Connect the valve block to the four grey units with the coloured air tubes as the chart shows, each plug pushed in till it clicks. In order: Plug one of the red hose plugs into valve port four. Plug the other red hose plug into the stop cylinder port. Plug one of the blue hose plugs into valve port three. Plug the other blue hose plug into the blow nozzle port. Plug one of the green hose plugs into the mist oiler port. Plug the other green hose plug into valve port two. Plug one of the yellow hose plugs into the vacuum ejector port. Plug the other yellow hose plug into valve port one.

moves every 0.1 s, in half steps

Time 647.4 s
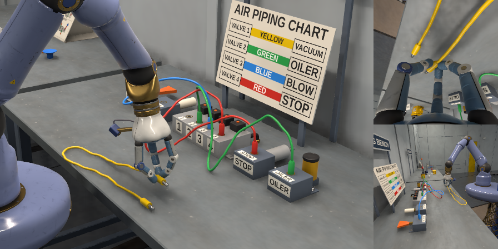C523 R484664558517597485574497567008t500486645i508508643m497509642e443549515

Rt500523487i479484483m516483485
hold
hold
hold
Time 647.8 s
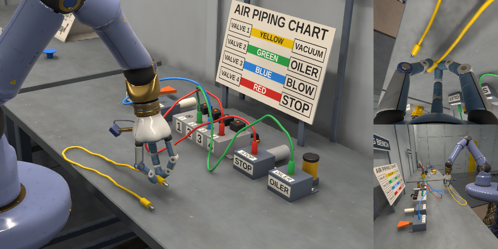C523 R484664558517597485574498567008t500485646i508509643m497509642e443549515

R501500498
hold
hold
hold
R500470520512506503500e485492480
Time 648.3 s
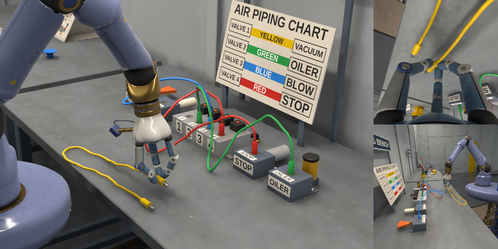C523 R484664558517597485574498567008t500485646i508509643m497509642e443549515

R500438539526512505500e469484467
R499420552534514506500t500525485i477483481m518482483e461482464
R497418562536514507500t500528482i474481477m521481479e467486466
R493428576536514507500t500531479i471479472m524479474e479494473
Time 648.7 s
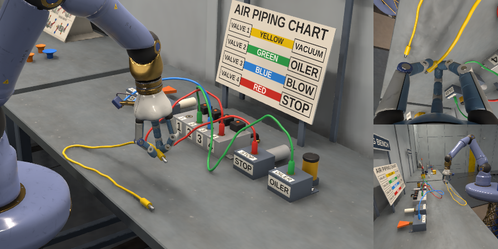C523 R483650568513599504580487558007t500486646i508508643m497509642e436545509

R489438587536514507500t500532478i470479470m525478472e493500482
R483450595536514507500e502504490
R479458598536514507500e508506497
R478464602536512507500e512506503
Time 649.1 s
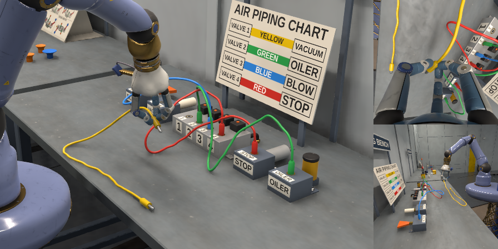C523 R480639588510596528587478545007t500486645i508508643m497509642e435546507

R478466602537512505500e514506508
R477466603537512505500
R475466603536512507500
R475468603536512507500
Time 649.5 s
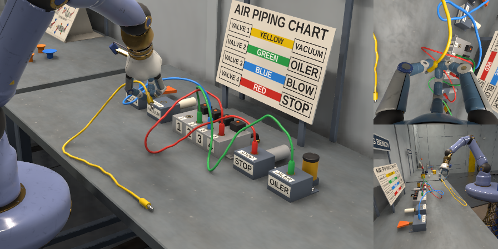C523 R475632610509587549591473531007t500486645i508508643m497509642e438546511

R477468603535512504500
R481472603535512504500
R485476605535512504500
R495486607537514505500
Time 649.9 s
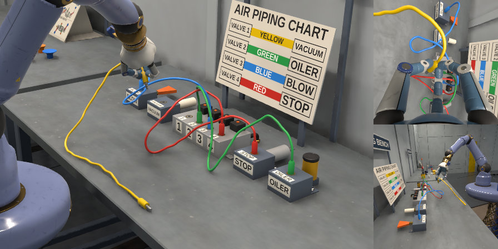C523 R471626632511573568594470516007t500486645i508508643m498509642e440547520

R503496608537514505500
R514506609537514505500
R521514607537514505500
R525524603537514505500
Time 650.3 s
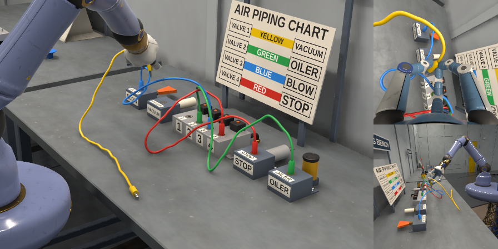C523 R474626655516554582596473499007t500486645i508508643m498509642e446552535

R525534598537516505500e536554588
R523556582537516505500e542570584
R519576561537516505500
R515590531535516504500
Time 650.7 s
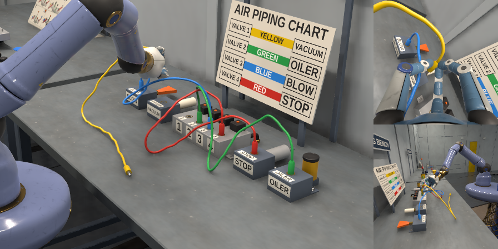C523 R479636673523533592596480483007t500486645i508508643m498509642e456567551

R509590510531514505500
R502574501520508504500
R503552499
R501526498t500527483i474481478m520480480
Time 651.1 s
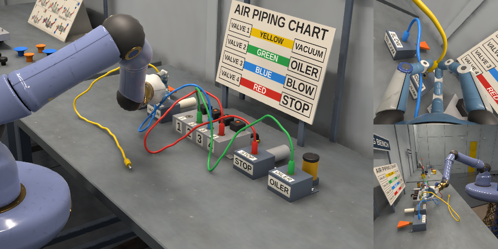C523 R481651674528520594596485475007t500486645i508508643m498509642e465583556

Rt500523487i479484483m516483485
R500500500
hold
hold
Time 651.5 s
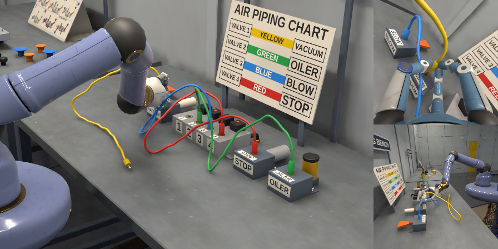C523 R481653674528520594596485475008t500486646i508508643m498509642e465584557

hold
hold
hold
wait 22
R504504500499502508500
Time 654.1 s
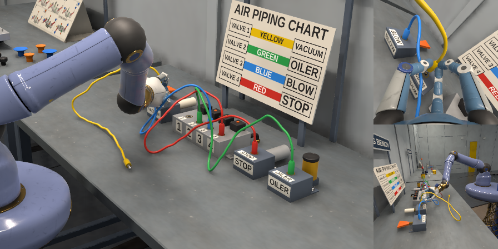C523 R481653674528520594596486475008t500486646i508508643m498509642e465584556

R510506502500504515500
R509508504499502513500
R505508504
R503508503
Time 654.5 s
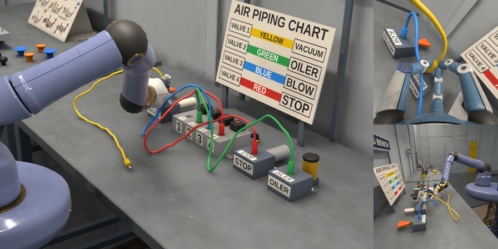C523 R482654675527523593596492474008t500486646i508508643m498509642e466585556

R503508503
R502510501
R500510500
Rt500524486i478484482m516483484
